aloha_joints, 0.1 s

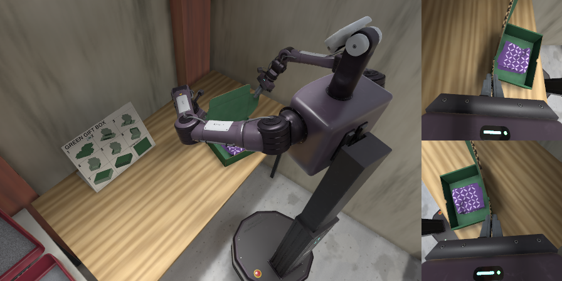R joints 65 40 -78 64 -60 13 34, 597 -180 1023, 12 52 -84, 97 -24 -1, 3. L joints 67 39 -82 63 -59 14 35, 599 168 1023, 11 -52 -85, -97 -23 2, 3. Torso joints 933. Base. Camera -292 684 2073, 54 -34 -77, -52 -85 1
[1.177, 0.672, -1.432, 1.097, -1.023, 0.253, 0.619, 0.02, 1.139, 0.703, -1.370, 1.113, -1.040, 0.225, 0.594, 0.02, 0.933, 0.000, 0.000, 0.000]

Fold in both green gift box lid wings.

[1.111, 0.748, -1.371, 1.242, -0.954, 0.146, 0.749, 0.03, 1.076, 0.769, -1.313, 1.242, -0.980, 0.135, 0.727, 0.03, 0.933, 0.000, 0.000, 0.000]
